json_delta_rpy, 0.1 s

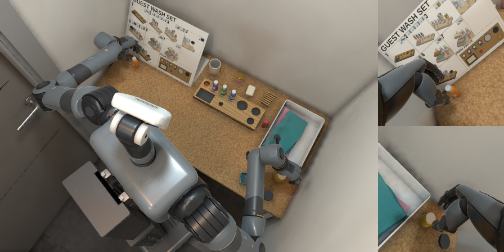R 495 -293 106, -1 0 -100, 46 -89 0, 42, tips 17 18 124, 26 76 125, 6 76 124, -15 76 121. L 356 597 114, -1 -1 -100, -98 -21 1, 44, tips 17 -17 124, 26 -77 125, 6 -77 125, -15 -77 121. Base. Camera -6 -244 1408, 24 27 -93, 76 -66 0

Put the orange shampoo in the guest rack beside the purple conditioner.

{"left": {"position": {"x": 0.9, "y": -0.4, "z": -1.5}}}
